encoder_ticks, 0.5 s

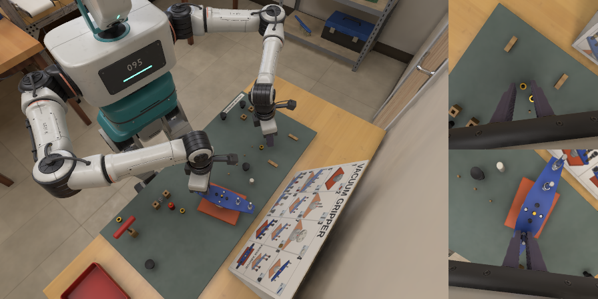R joints 95 16 -94 82 -85 88 26, 492 -39 96, 0 0 -100, 65 -76 0, 12. L joints 91 51 -99 105 -103 86 -69, 481 282 45, 12 17 -98, 82 -58 0, 32. Torso joints 337. Base. Camera 774 -196 863, -39 33 -86, 67 74 -2
3127,2227,975,2983,1081,3045,2344,12,3081,2623,921,3246,873,3026,1261,32,337,0,0,2048

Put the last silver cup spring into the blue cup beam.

3134,2227,980,2983,1086,3053,2344,26,3081,2624,921,3246,873,3026,1261,32,337,0,0,2048
